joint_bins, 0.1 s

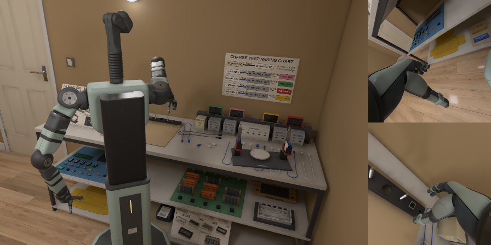R joints 114 11 -17 82 8 0 31, 578 -449 904, 1 0 -100, 68 -73 1, 66, tips 13 0 105, 20 78 106, 6 79 106, -8 33 55. L joints 154 146 -44 65 -26 -1 -131, 167 303 527, 1 -2 -100, -100 0 -1, 81, tips 13 10 103, 18 -89 104, 3 -90 105, -11 -90 102. Torso joints 783. Base. Camera -1184 138 1620, 85 -34 -40, -35 -94 3

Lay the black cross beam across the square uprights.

116 125 132 110 127 122 126 208 128 128 128 128 128 128 128 128 128 128 128 128 128 128 128 128 128 128 128 255 128 128 128 128 128 128 128 128 128 128 128 128 128 128 128 128
